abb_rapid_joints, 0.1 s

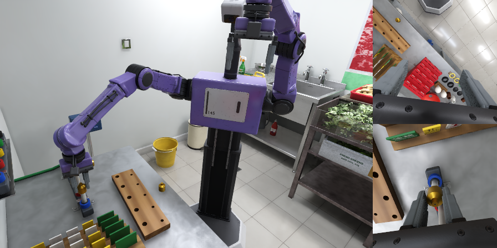R joints 119 16 -11 57 22 -72 129, 614 -436 130, 0 0 -100, 78 -63 0, 29. L joints 159 -6 30 44 57 -152 91, 459 74 581, 0 0 -100, 0 100 0, 94. Torso joints 811. Base. Camera 1107 76 704, -87 -23 -44, -28 96 4
T_ROB_R: MoveAbsJ [119.0,16.0,-10.8,56.9,22.0,-71.7,128.7], vmax, fine, tool0;
T_ROB_R: g_MoveTo 29.0;
T_ROB_L: MoveAbsJ [158.9,-5.5,29.7,44.5,57.2,-152.1,90.6], vmax, fine, tool0;
T_ROB_L: g_MoveTo 94.0;
Set_torso [811.1];
Set_base [0.0,0.0,0.0];

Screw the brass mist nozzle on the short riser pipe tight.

T_ROB_R: MoveAbsJ [118.3,12.8,-16.4,56.9,29.8,-72.2,158.6], vmax, fine, tool0;
T_ROB_R: g_MoveTo 19.2;
